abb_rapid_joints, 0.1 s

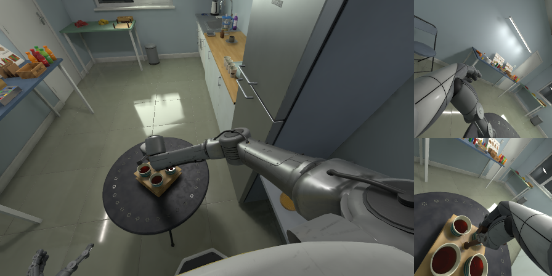R joints 58 10 -85 66 26 -46 65, 671 127 107, 0 0 -100, 88 47 0, 0, tips 18 43 133, 24 53 134, 7 55 135, -11 68 130. L joints -18 64 -55 134 118 90 11, 329 398 198, 96 -14 -25, -15 -99 -1, 104, tips 8 20 128, 25 -122 129, 6 -123 129, -11 -123 125. Torso joints 929. Base. Head -17 49. Camera 130 -19 825, 63 -20 -75, -29 -96 0
T_ROB_R: MoveAbsJ [57.7,9.5,-85.5,65.6,26.1,-46.0,64.9], vmax, fine, tool0;
T_ROB_R: g_MoveTo 0.0;
T_ROB_R: Set_thumb [17.5,43.4,132.6];
T_ROB_R: Set_index [24.5,53.3,133.7];
T_ROB_R: Set_middle [7.1,54.5,135.3];
T_ROB_R: Set_ring [-10.7,68.2,129.6];
T_ROB_L: MoveAbsJ [-17.9,64.2,-55.0,134.4,117.7,89.7,11.4], vmax, fine, tool0;
T_ROB_L: g_MoveTo 103.7;
T_ROB_L: Set_thumb [7.7,19.8,127.6];
T_ROB_L: Set_index [24.6,-122.5,128.9];
T_ROB_L: Set_middle [6.2,-122.9,129.2];
T_ROB_L: Set_ring [-11.4,-123.4,125.3];
Set_torso [929.3];
Set_base [0.0,0.0,0.0];
Set_head [-17.1,48.7];

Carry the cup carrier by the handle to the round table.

T_ROB_R: MoveAbsJ [57.5,9.3,-85.5,65.2,25.9,-45.7,64.8], vmax, fine, tool0;
T_ROB_R: Set_thumb [11.5,76.2,116.4];
T_ROB_R: Set_index [18.3,28.5,118.9];
T_ROB_R: Set_middle [7.1,55.0,135.6];
T_ROB_R: Set_ring [-11.1,61.7,127.7];
T_ROB_L: Set_thumb [7.7,20.1,127.2];
T_ROB_L: Set_index [24.7,-122.5,128.9];
T_ROB_L: Set_middle [6.2,-123.8,128.6];
T_ROB_L: Set_ring [-11.3,-123.2,125.7];
